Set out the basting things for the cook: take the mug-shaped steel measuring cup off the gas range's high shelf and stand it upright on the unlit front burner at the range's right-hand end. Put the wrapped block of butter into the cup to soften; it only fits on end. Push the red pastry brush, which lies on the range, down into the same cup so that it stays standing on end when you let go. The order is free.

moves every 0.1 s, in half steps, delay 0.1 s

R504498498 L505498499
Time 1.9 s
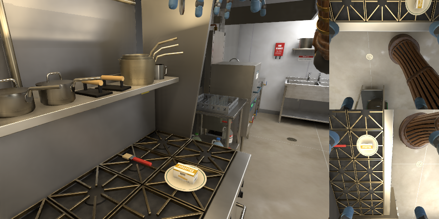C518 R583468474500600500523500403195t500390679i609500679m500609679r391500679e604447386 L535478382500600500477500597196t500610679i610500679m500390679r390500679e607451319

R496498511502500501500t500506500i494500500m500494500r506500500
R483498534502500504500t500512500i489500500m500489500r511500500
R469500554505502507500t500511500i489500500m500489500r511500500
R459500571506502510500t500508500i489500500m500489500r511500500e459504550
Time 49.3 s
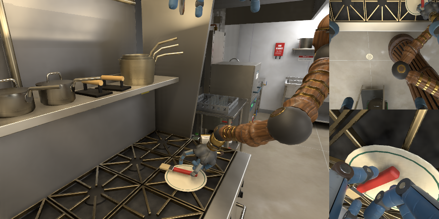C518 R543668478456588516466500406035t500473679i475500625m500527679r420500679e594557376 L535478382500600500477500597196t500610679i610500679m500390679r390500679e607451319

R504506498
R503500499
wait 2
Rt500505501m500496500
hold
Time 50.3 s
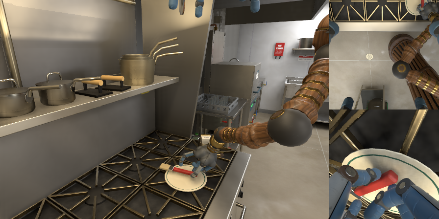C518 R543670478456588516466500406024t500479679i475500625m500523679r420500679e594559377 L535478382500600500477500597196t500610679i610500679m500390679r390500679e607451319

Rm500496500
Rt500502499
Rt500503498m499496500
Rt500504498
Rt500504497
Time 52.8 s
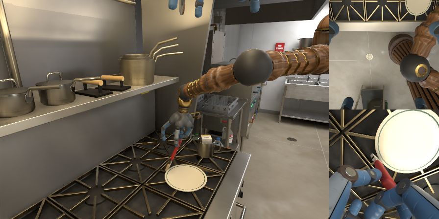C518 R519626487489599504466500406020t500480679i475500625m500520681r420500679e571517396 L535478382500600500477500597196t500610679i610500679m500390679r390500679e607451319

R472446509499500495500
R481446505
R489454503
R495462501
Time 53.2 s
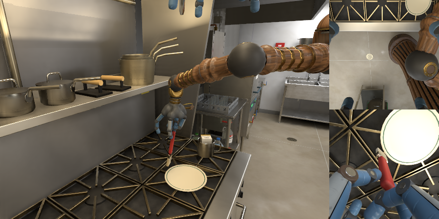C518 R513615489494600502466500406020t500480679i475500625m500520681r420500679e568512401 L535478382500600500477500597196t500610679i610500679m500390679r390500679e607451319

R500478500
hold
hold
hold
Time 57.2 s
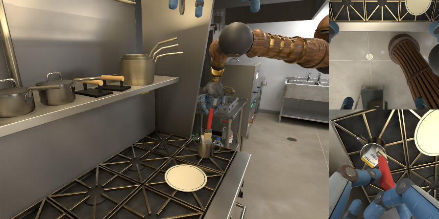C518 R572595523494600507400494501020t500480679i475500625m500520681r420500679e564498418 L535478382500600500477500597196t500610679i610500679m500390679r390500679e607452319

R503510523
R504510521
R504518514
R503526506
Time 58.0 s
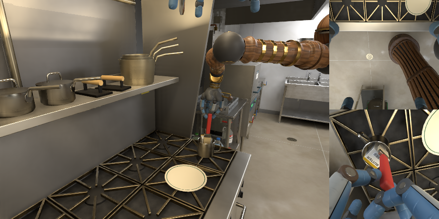C518 R572606529493600507400493501020t500480679i475500625m500520681r420500679e561505426 L535478382500600500477500597196t500610679i610500679m500390679r390500679e607452319

R503538499
R504538500
R503536502
R504534505
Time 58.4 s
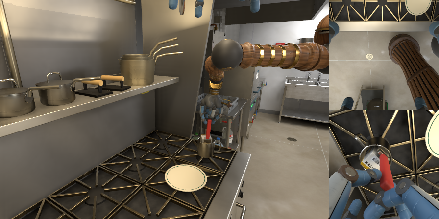C518 R572615529493600507400493501020t500480679i475500625m500520681r420500679e561511428 L535478382500600500477500597196t500610679i610500679m500390679r390500679e607452319

R503530506
R502526504
R503520502
R504514500
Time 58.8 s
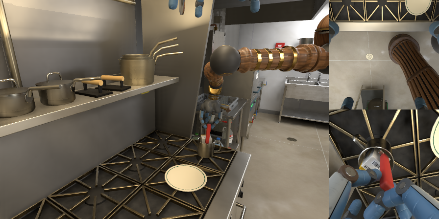C518 R572623531493600507400493501020t500480679i475500625m500520681r420500679e560516430 L535478382500600500477500597196t500610679i610500679m500390679r390500679e607452319

hold
hold
hold
Rt500495499m500504500
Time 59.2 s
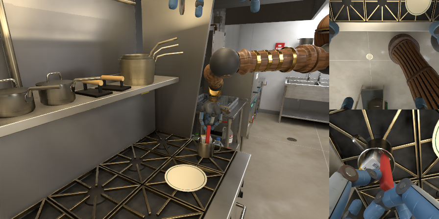C518 R572625531493599507400493501020t500480679i475500625m500520681r420500679e560517431 L535478382500600500477500597196t500610679i610500679m500390679r390500679e607451319

hold
Rt500495499
Rt500495499m500504500
Rt500494500m500504500
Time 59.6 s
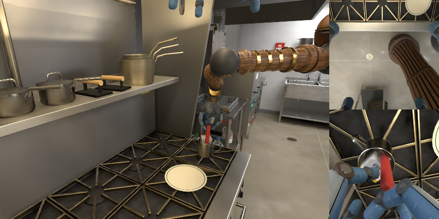C518 R572625531493599507400493501029t500475677i475500625m500523681r420500679e560517431 L535478382500600500477500597196t500610679i610500679m500390679r390500679e607452319

Rt500492501m500504500
Rm500505500
Rt500496501
Rm500504500
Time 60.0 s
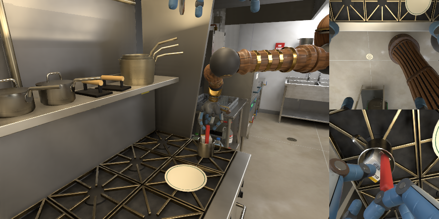C518 R572625531493599507400493501043t500466678i475500625m500528681r420500679e560517431 L535478382500600500477500597196t500610679i610500679m500390679r390500679e607452319

Rm500504500
Rm500504500
Rm500504499
Rm500504499
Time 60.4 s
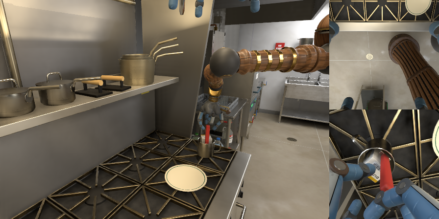C518 R572625531493599507400493501048t500465679i475500625m500533681r420500679e560517431 L535478382500600500477500597196t500610679i610500679m500390679r390500679e607452319

R503488499
R503472499m500500499
R504452498
R505436496e503474488
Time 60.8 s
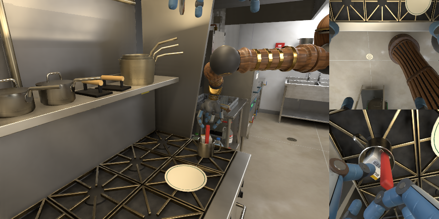C518 R572621531493599507400493501050t500465679i475500625m500535679r420500679e560515430 L535478382500600500477500597196t500610679i610500679m500390679r390500679e607452319

R502424492e504462481
R503418488e506452478
R504418481
R502422476
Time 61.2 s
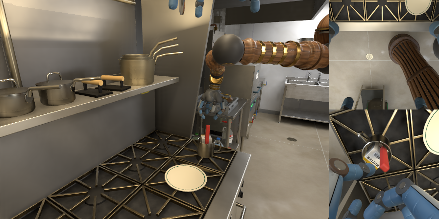C518 R572604529492599508400492501050t500465679i475500625m500535679r420500679e561506426 L535478382500600500477500597196t500610679i610500679m500390679r390500679e607451319

R502434476
R505450480
R504472489
hold
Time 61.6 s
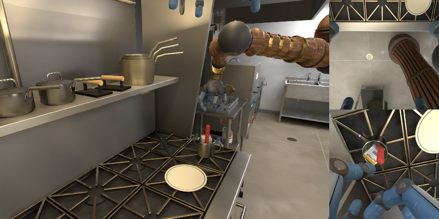C518 R572591525492599508400492501050t500465679i475500625m500535679r420500679e564496420 L535478382500600500477500597196t500610679i610500679m500390679r390500679e607451319

hold
hold
hold
hold
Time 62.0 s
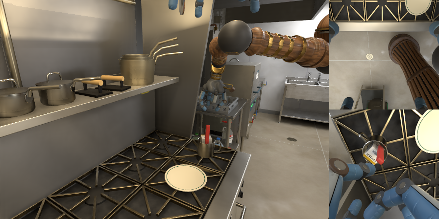C518 R572591525493599507400493501050t500465679i475500625m500535679r420500679e564496420 L535478382500600500477500597196t500610679i610500679m500390679r390500679e607451319

hold
hold
hold
hold
hold
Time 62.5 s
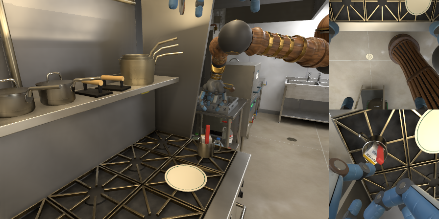C518 R572591525493599507400493501050t500465679i475500625m500535679r420500679e564496420 L535478382500600500477500597196t500610679i610500679m500390679r390500679e607451319

hold
hold
hold
hold
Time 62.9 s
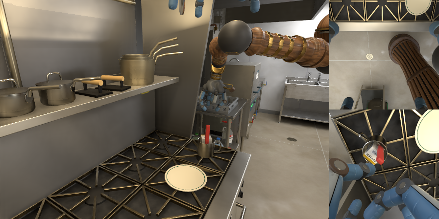C518 R572591525493599507400493501050t500465679i475500625m500535679r420500679e564496420 L535478382500600500477500597196t500610679i610500679m500390679r390500679e607451319

hold
hold
hold
hold
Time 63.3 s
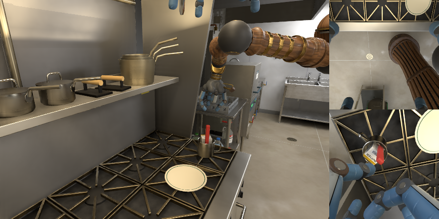C518 R572591525493599507400493501050t500465679i475500625m500535679r420500679e564496420 L535478382500600500477500597196t500610679i610500679m500390679r390500679e607451319

done
